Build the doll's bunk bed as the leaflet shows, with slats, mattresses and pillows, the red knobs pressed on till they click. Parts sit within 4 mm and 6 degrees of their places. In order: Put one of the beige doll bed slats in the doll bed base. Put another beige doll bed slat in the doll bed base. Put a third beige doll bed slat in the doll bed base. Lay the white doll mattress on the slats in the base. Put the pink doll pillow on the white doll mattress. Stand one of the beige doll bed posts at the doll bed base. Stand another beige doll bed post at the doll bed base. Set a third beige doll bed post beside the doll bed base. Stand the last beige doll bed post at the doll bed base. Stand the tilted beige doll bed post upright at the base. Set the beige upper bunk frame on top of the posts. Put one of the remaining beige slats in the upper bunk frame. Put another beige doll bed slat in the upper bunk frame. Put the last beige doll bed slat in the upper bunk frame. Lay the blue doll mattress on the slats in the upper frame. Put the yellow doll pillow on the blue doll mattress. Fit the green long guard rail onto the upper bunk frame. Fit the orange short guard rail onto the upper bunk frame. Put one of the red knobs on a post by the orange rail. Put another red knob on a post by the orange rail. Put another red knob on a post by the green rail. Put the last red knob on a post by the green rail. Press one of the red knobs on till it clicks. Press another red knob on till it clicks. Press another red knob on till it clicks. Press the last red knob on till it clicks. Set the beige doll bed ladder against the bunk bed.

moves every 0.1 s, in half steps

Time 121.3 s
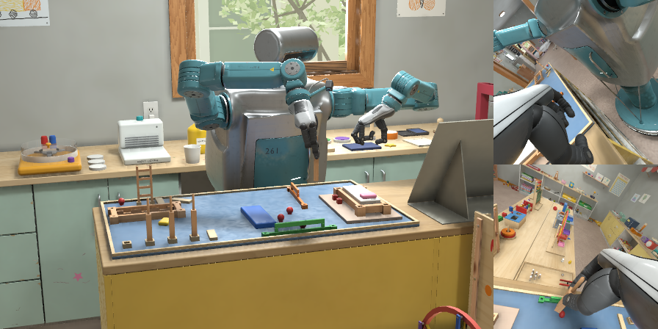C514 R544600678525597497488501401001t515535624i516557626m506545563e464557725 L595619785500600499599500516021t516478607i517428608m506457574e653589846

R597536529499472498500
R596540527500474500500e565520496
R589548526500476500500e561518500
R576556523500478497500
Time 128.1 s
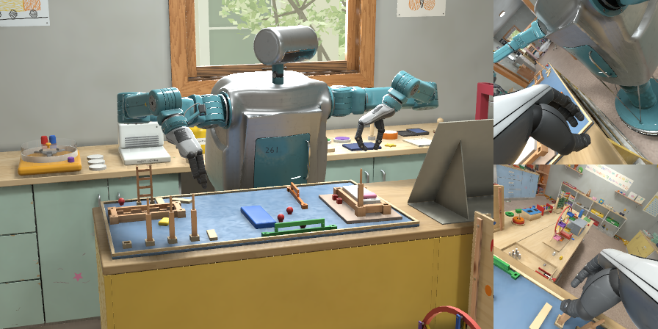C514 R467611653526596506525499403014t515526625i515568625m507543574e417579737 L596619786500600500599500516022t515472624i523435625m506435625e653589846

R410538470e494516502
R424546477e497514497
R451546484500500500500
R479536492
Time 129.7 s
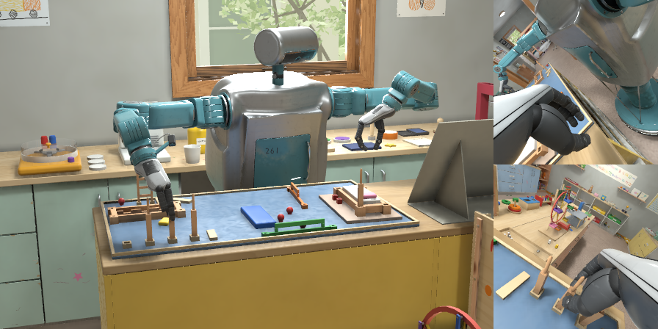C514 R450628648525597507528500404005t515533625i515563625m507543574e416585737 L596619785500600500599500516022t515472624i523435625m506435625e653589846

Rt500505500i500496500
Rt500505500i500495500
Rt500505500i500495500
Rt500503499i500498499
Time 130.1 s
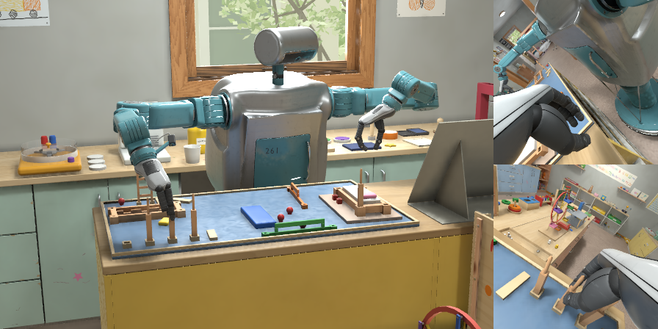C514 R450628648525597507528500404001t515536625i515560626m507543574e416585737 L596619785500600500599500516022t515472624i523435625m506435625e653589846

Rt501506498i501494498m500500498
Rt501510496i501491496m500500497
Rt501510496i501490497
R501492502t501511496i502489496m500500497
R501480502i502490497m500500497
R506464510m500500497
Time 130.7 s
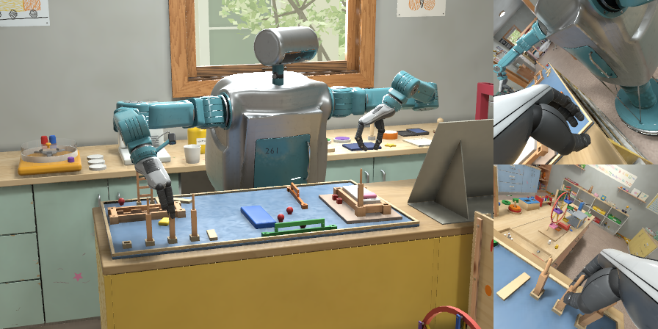C514 R451626648525597507528500404000t515537624i516559625m507544570e416584737 L596619785500600500599500516022t515472624i523435625m506435625e653589846

R517448525m500500497
R534442548
R551448567500502500500m500500497
R563462578
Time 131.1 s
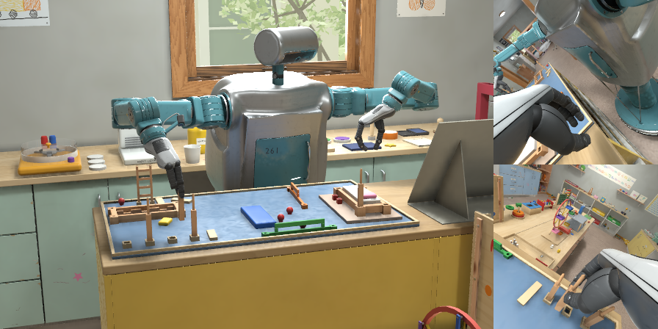C514 R457616657525597507527500404000t515538624i516560625m507544567e411583742 L596619785500600500599500516022t515472624i523435625m506435625e653589846

R569472581499502498500m500500497
R571480581
R573484580502502499500m500501497
R574488578e497492508
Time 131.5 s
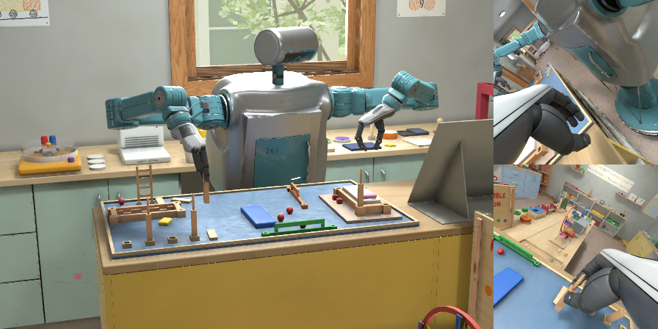C514 R472611674525597505525499403000t515538624i516560625m507544564e407584747 L596619785500600500599500516022t515472624i523435625m506435625e653589846

R576490577502502499500e503488503
R579492574e508486493
R582496572500502500500e517482483
R583496571
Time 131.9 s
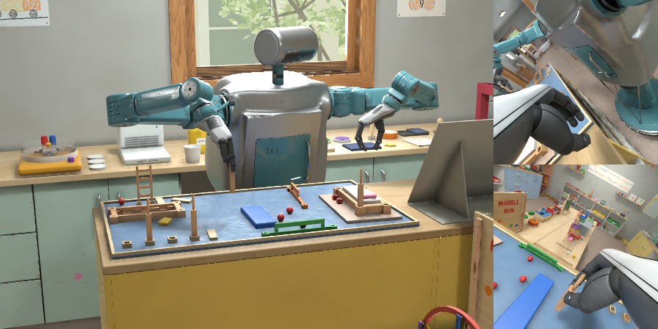C514 R489609690525597505524499403000t515538624i516560625m507545563e408580746 L596619785500600500599500516022t515472624i523435625m506435625e653589846

R585496569500502500500
R587498565
R587500562502502499500e554458461
R588500561e563452460
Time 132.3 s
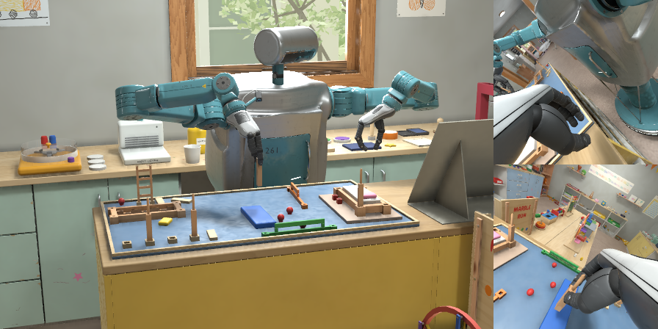C514 R505609702525597504523498403000t515538624i516560625m507545563e417573738 L596619785500600500599500516022t515472624i523435625m506435625e653589846

R590500560499502498500
R593502557
R594504553500502500500t502510497
R596504551e610454470
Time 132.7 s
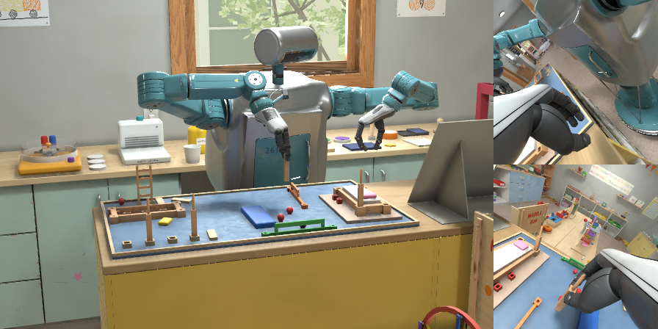C514 R524609714525597503521498402000t515538624i516560625m507545563e436564729 L596619785500600500599500516022t515472624i523435625m506435625e653589846

R597506550500502500500
R598508547499502498500
R599512543500502497500
R597518540500502497500e618486500
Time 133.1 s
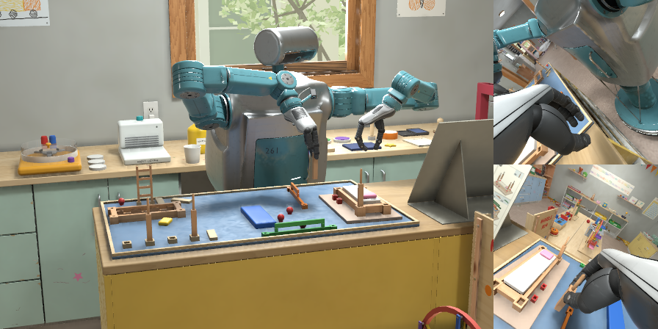C514 R548611726526597502519497402000t515538624i516560625m507545563e461557725 L596619785500600500599500516022t515472624i523435625m506435625e653589846

R590526535
R569528527
R539528514500500500500
R515520505
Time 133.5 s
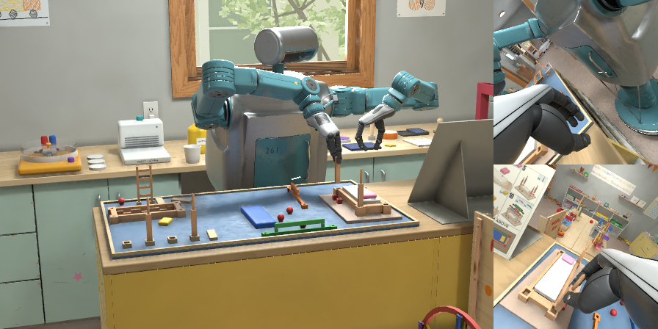C514 R562616731526597502519498402000t515538624i516560625m507545563e479558726 L596619785500600500599500516022t515472624i523435625m506435625e653589846

R504510502
R501502502499500498500
hold
hold
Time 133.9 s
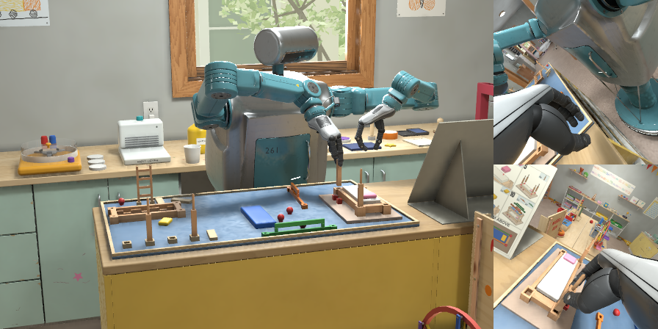C514 R563618732526597502518497402000t515538624i516560625m507545563e480558726 L596619785500600500599500516022t515472624i523435625m506435625e653589846

R498504501498506501500
R498508501498510501500
R498516501
R500522500
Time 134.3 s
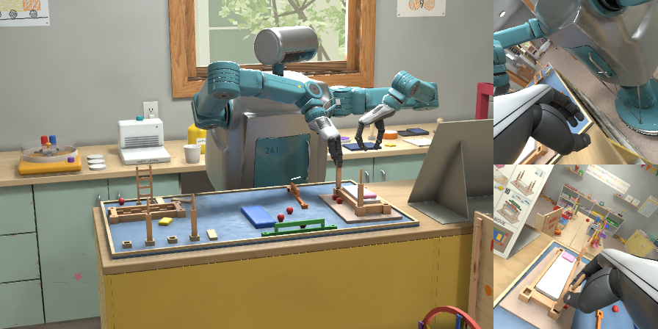C514 R563619732526597500514496401000t515538624i516560625m507545563e482559726 L596619785500600500599500516022t515472624i523435625m506435625e653589846

R500524500
R500520500
R500512500
R500504500
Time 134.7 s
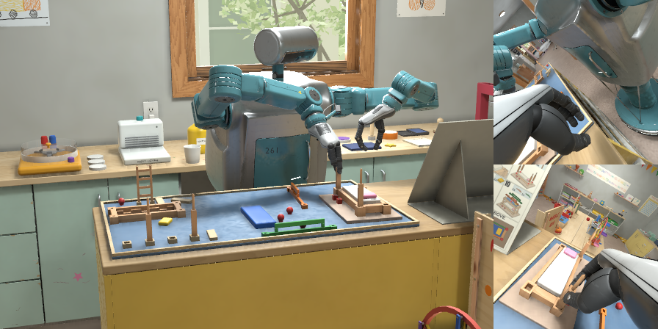C514 R563623732525597500514496401000t515538624i516560625m507545563e483561725 L596619785500600500599500516022t515472624i523435625m506435625e653589846

hold
hold
Rt501505499i500495499
R500498500t501500500i500499500e501492504
R500496500t500499500i500501500
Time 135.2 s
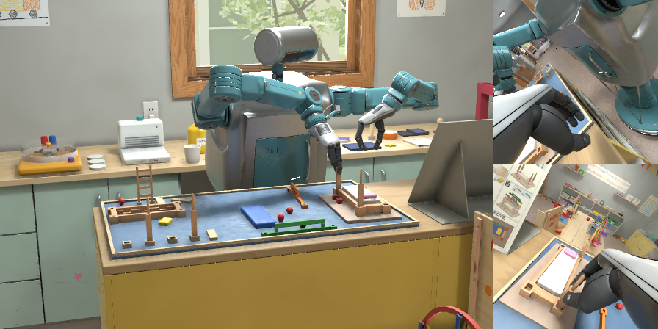C514 R563623732526597500514496401001t515537625i516560626m507545563e483560726 L596619785500600500599500516022t515472624i523435625m506435625e653589846

R500494500t500498500i500502500
R497488497t500498500i500502500
R492476494t500497500i500503500
R473460481t500493500i500505500m500499504
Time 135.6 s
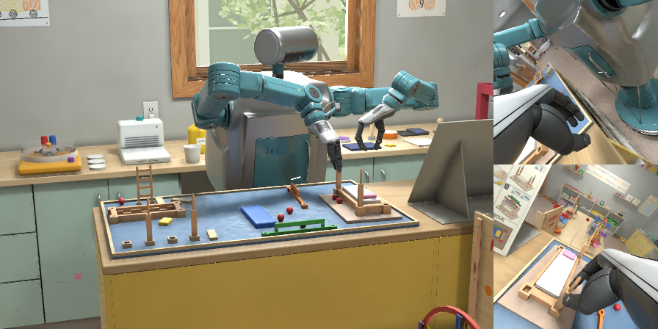C514 R562621731526597500514496401004t515535625i516562626m507545563e482559726 L596619785500600500599500516022t515472624i523435625m506435625e653589846

R451448466t500497500i500501500
R429452450500498500500t500494500i499504500m500498508
R417460442t500496500i499502500m500498505e388498500
R410470438501498502500m500498504e381504507
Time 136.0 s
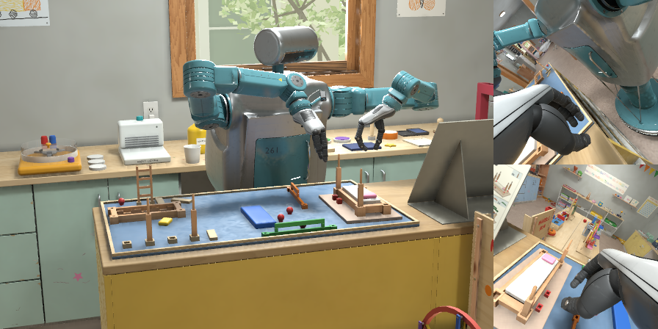C514 R548611722526597500515496401011t515528625i515567626m507542570e463557725 L596619785500600500599500516022t515472624i523435625m506435625e653589846

R409476436501496502500m499500502
R409482436m499500502
R408484435500498500500
R408486435500498500500m500501502
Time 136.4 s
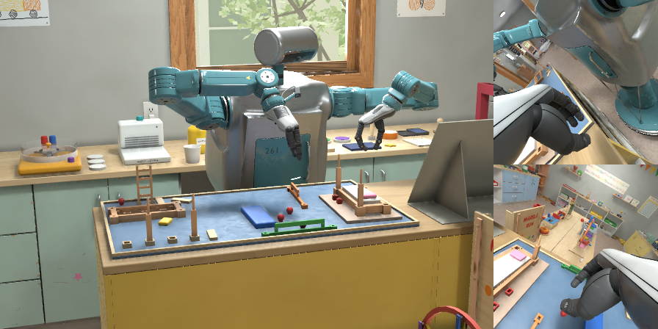C514 R529606708526597501517497402013t515527625i515568626m506542572e439563729 L596619785500600500599500516022t515472624i523435625m506435625e653589846

R408490435501498502500e414532533
R409492436501498502500e424530535
R409492436m500501501e433532535
R408492435500498500500
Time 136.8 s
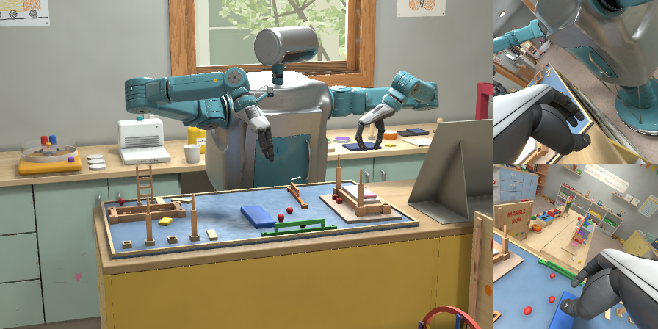C514 R509604695525597502519498402014t515527625i515568626m506543573e422570736 L596619785500600500599500516022t515472624i523435625m506435625e653589846

R406496433
R406496433501498502500
R408496435
R409498436500496500500
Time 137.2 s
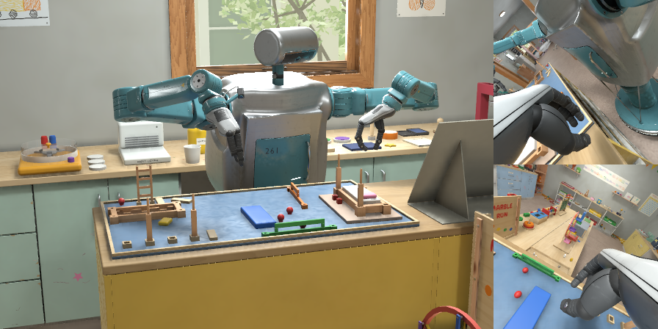C514 R490603681525597504520499402014t515527625i515568626m506543574e413577742 L596619785500600500599500516022t515472624i523435625m506435625e653589846

R408502435
R408502435e489506512
R408502435500498503500
R408504435
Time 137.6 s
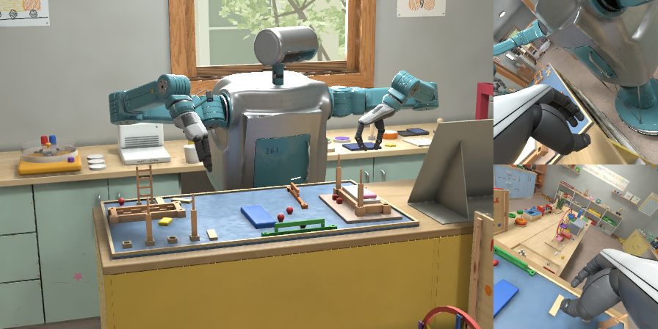C514 R470603667525597505522499403014t515527625i515568626m506543574e410579744 L596619785500600500599500516022t515472624i523435625m506435625e653589846

R408510435501498502500
R409514436500498500500
R410520438500498500500
R413528438498498501500
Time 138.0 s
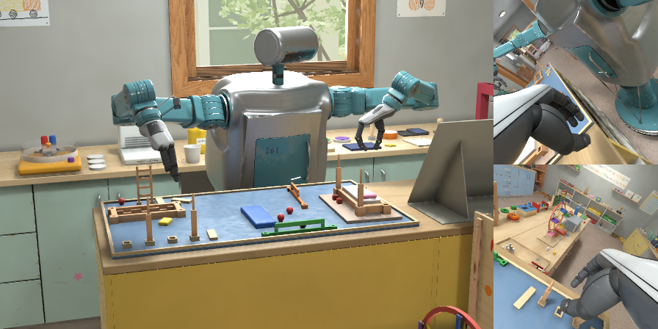C514 R451606654525597506524500403014t515527625i515568626m506543574e413580741 L596619785500600500599500516022t515472624i523435625m506435625e653589846

R419540441500498503500
R439554458
R462562475e515512484
R482554489498500501500
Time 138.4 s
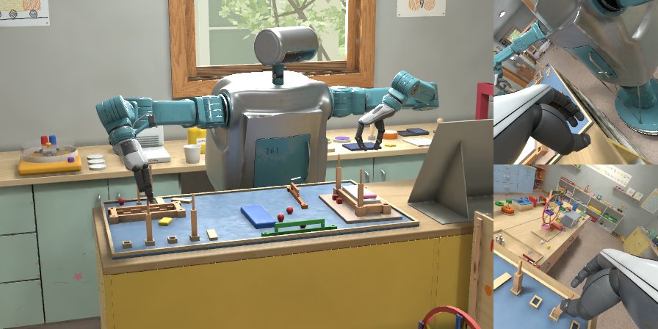C514 R438617645525597507525500403014t515527625i515568626m506543574e419582735 L596619785500600500599500516022t515472624i523435625m506435625e653589846

R495536497
R500520500
hold
hold
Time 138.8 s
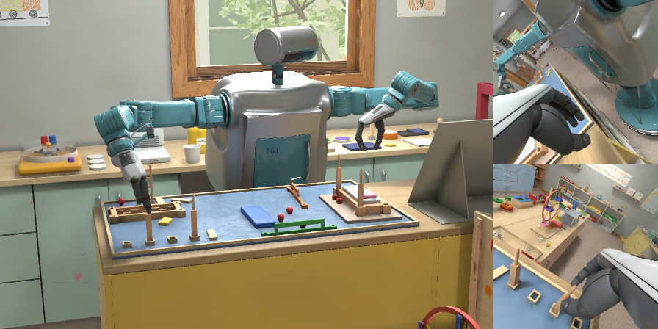C514 R437622644524597506526500403014t515527625i515568626m506543574e419583735 L596619785500600500599500516022t515472624i523435625m506435625e653589846

hold
R500516500502498499500
R501528502502496499500
R501530502502496499500
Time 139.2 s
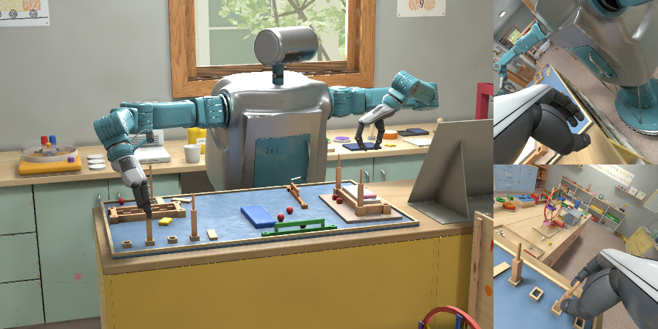C514 R437626644525597508527501404014t515527625i515568626m506543574e419584734 L596619785500600500599500516022t515472624i523435625m506435625e653589846

R501522502t500503500i500496500
R500512500t500506500i500494500
R500506500i500494500
Rt500505500i501493500
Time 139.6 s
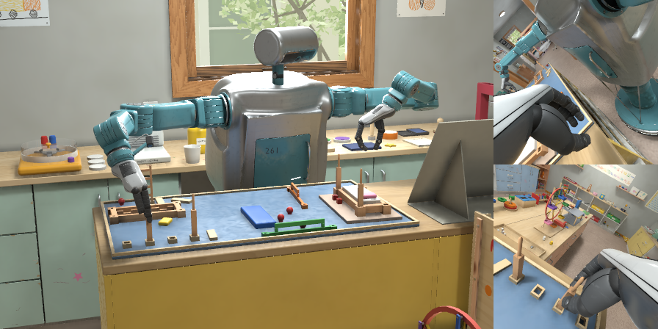C514 R437628644525596508528501404006t515532625i515562626m506543574e419586734 L596619785500600500599500516022t515472624i523435625m506435625e653589846

Rt500505500i501493500
Rt500505500i501493500
Rt500505500
Rt500504498i500495498
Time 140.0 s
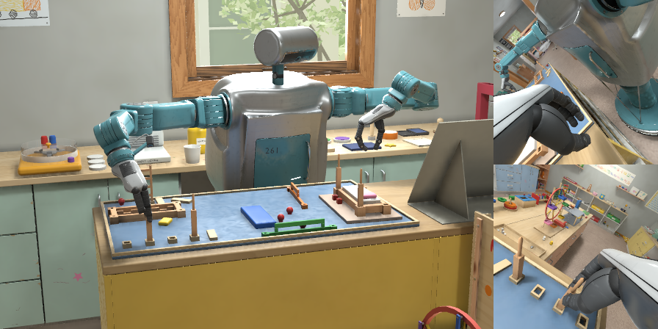C514 R437628644525596508528501404001t515534625i516558627m506543574e419586734 L596619785500600500599500516022t515472624i523435625m506435625e653589846

Rt500507497i501491496m500500498
Rt501511496i502488495m500500497
Ri502489496m500500497
Rm500500497
R500494500m500500497
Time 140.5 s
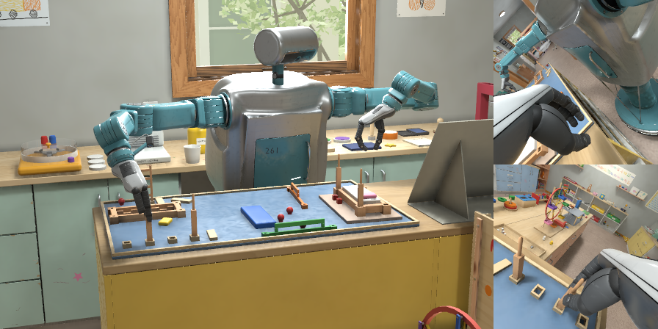C514 R437628644525596508528501404001t515534624i516556625m506543571e419586734 L596619785500600500599500516022t515472624i523435625m506435625e653589846

R500482500m500500497
R516470494
R542462487m500500497
R572462479
